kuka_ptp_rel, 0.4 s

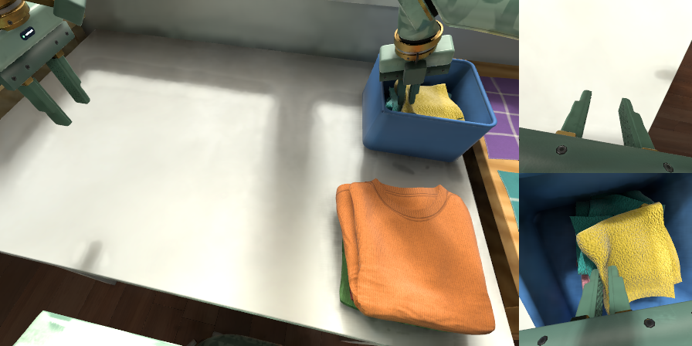R joints 116 12 -120 54 -114 98 11, 697 -209 79, 9 -33 -94, -4 -94 33, 9. L joints 137 74 -104 123 146 -121 0, 433 339 192, -1 0 -100, -100 0 1, 36. Torso joints 170. Base. Head 12 57. Camera 215 14 447, 53 11 -84, 20 -98 0

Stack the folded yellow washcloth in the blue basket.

R: PTP_REL {A1 0.08, A2 1.04, A3 1.02, A4 0.86, A5 0.59, A6 -0.70, A7 0.10}
R: GRIP(27.6)
L: PTP_REL {A1 0.02, A2 -0.02, A3 0.00, A4 0.03, A5 0.02, A6 -0.01, A7 0.05}
